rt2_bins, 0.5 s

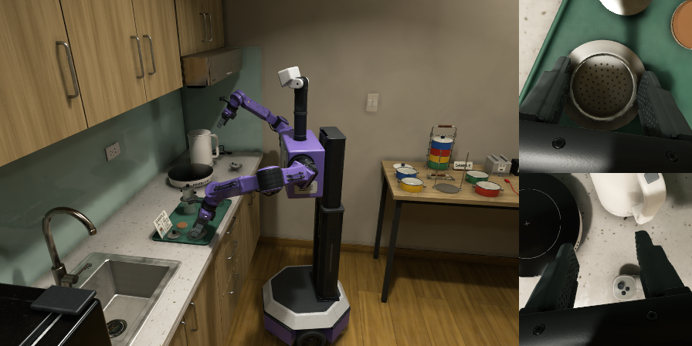R 461 -495 1133, 53 -22 -82, -38 -92 0, 55. L 559 268 855, 49 2 -87, 4 -100 0, 65. Base. Camera 325 1631 1705, -4 -92 -39, -100 5 -2

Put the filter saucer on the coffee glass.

0 128 128 128 128 128 128 105 113 97 192 128 128 123 93 128 128 128
